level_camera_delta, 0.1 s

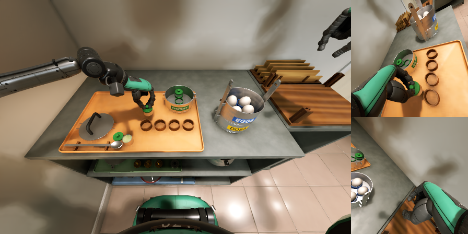R 453 146 367, 0 100 -1, -26 1 97, 15, tips 15 26 125, 15 68 126, 6 43 74, -10 40 66, -22 39 60. L -118 341 326, -3 100 -2, -81 -4 -59, 6, tips 14 -37 124, 24 -59 125, 6 -57 125, -10 -41 59, -22 -41 54. Base. Head 0 42. Camera 1244, 0 79 62, 100 0 0

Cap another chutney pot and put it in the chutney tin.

R500501500500500500499t500501499i500500500m500500500r500500500l501500500 L542484535500510500494t501494498i500504499m500502499r500500500l500500500 B500500500
